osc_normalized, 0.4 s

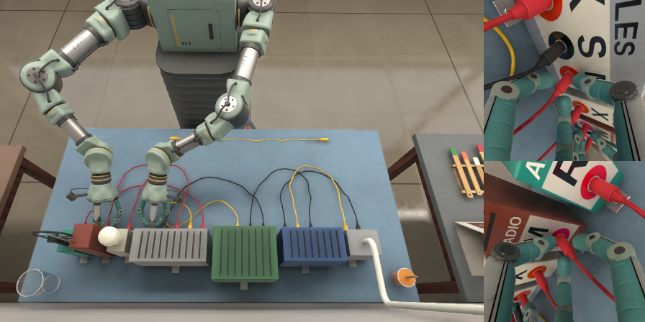R 699 -306 56, 80 0 -60, -60 0 -80, 23, tips 0 -19 147, 17 10 147, -17 10 147. L 696 -150 56, 79 -17 -59, 61 24 76, 25, tips 0 20 147, 19 -12 147, -17 -10 146. Base. Camera 914 150 1007, -44 1 -90, 0 100 1

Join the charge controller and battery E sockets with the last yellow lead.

[-0.338, 0.025, 0.090, 0.001, 0.065, -0.073, 0.67, 0.000, 0.000, 0.000, 0.000, 0.000, 0.000, 0.000, 0.000, 0.000, -0.330, 0.115, 0.088, 0.110, 0.051, -0.024, 0.66, 0.000, 0.000, 0.000, -0.013, 0.013, -0.007, 0.000, 0.000, 0.000, 0.000, 0.000, 0.000]
